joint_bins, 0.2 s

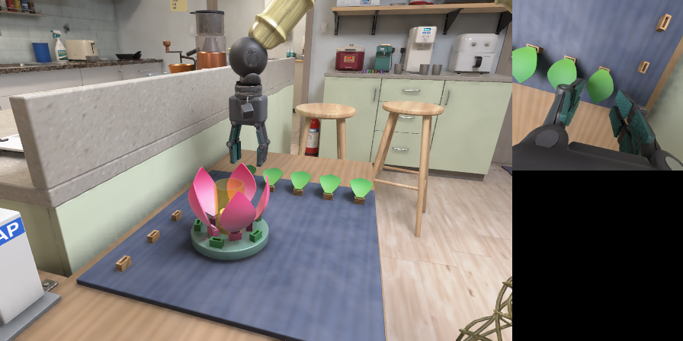R joints 137 12 11 101 -25 -41 120, 765 -227 77, 0 0 -100, 98 -17 0, 55. Torso joints 473. Base. Camera 652 509 331, 12 -92 -37, -99 -13 1

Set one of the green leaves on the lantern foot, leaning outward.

126 128 128 128 128 129 128 126 128 128 128 128
